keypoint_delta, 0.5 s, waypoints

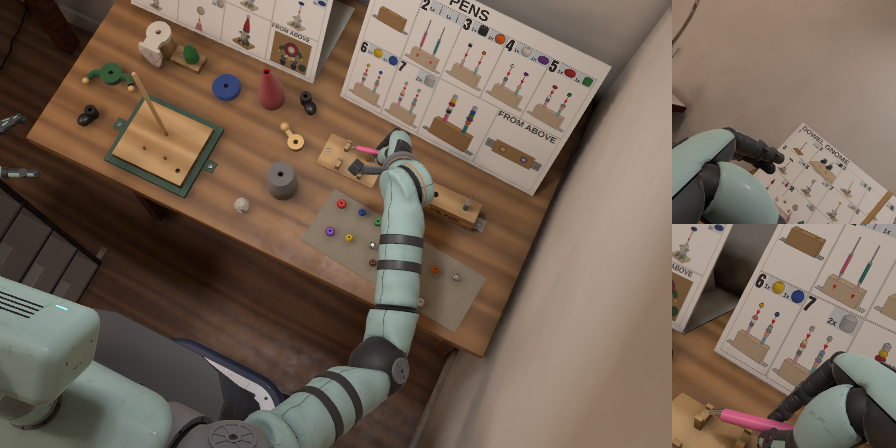R 72 1300 536, -38 90 19, 45 0 89, 0, tips 12 29 105, 14 46 106, 6 36 54. L -519 1158 489, 94 1 34, 34 9 -94, 81, tips 13 10 103, 18 -89 104, 3 -89 105. Base. Camera 1368, -1 96 29, 100 1 0

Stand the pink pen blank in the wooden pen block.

R487464500576522460576522460t501508498i501492497m500501499 L500500500499499499499498499 B500500500
